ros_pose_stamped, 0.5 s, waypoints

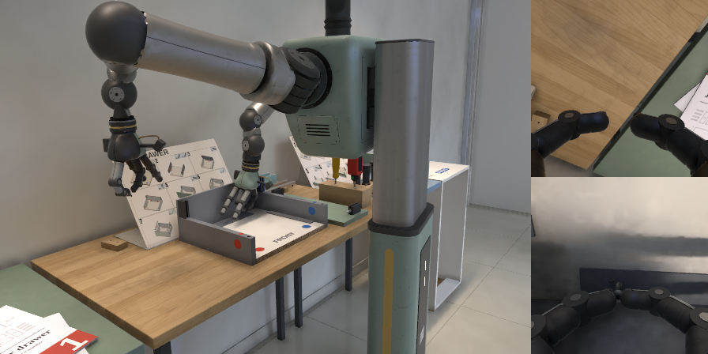R 456 -159 38, 16 5 -99, 1 100 5, 3, tips 0 -12 129, 23 97 134, 0 9 131, -23 101 130. L 431 360 240, 1 -1 -100, -27 96 -1, 16, tips 0 18 129, 23 -103 129, 0 -16 130, -23 -103 129. Base. Camera -362 1074 521, 49 -84 -24, -86 -50 -4
right_pose: {position: {x: 0.4558, y: -0.1593, z: 0.0378}, orientation: {x: 0.005, y: 0.996, z: 0.025, w: 0.082}}
right_gripper: {position: 0.0027}
right_thumb: {thumb_x: 0.0000, thumb_y: -0.0119, thumb_z: 0.1291}
right_index: {index_x: 0.0230, index_y: 0.0972, index_z: 0.1336}
right_middle: {middle_x: 0.0000, middle_y: 0.0085, middle_z: 0.1305}
right_ring: {ring_x: -0.0230, ring_y: 0.1013, ring_z: 0.1302}
left_pose: {position: {x: 0.4314, y: 0.3601, z: 0.2397}, orientation: {x: -0.137, y: 0.991, z: -0.004, w: 0.004}}
left_gripper: {position: 0.0163}
left_thumb: {thumb_x: 0.0000, thumb_y: 0.0178, thumb_z: 0.1288}
left_index: {index_x: 0.0230, index_y: -0.1028, index_z: 0.1291}
left_middle: {middle_x: 0.0000, middle_y: -0.0162, middle_z: 0.1303}
left_ring: {ring_x: -0.0230, ring_y: -0.1026, ring_z: 0.1292}
base: {forward: 0.0000, left: 0.0000, turn_left: 0.000}

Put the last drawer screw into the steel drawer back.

right_pose: {position: {x: 0.4572, y: -0.1593, z: 0.0307}, orientation: {x: 0.005, y: 0.997, z: 0.024, w: 0.079}}
right_gripper: {position: 0.0000}
right_thumb: {thumb_x: 0.0000, thumb_y: -0.0070, thumb_z: 0.1263}
right_index: {index_x: 0.0230, index_y: 0.0967, index_z: 0.1339}
right_middle: {middle_x: 0.0000, middle_y: 0.0011, middle_z: 0.1266}
right_ring: {ring_x: -0.0230, ring_y: 0.1016, ring_z: 0.1300}
left_pose: {position: {x: 0.4314, y: 0.3599, z: 0.2398}, orientation: {x: -0.137, y: 0.991, z: -0.004, w: 0.004}}
left_gripper: {position: 0.0168}
left_thumb: {thumb_x: 0.0000, thumb_y: 0.0185, thumb_z: 0.1289}
left_index: {index_x: 0.0230, index_y: -0.1028, index_z: 0.1293}
left_middle: {middle_x: 0.0000, middle_y: -0.0163, middle_z: 0.1302}
left_ring: {ring_x: -0.0230, ring_y: -0.1031, ring_z: 0.1287}
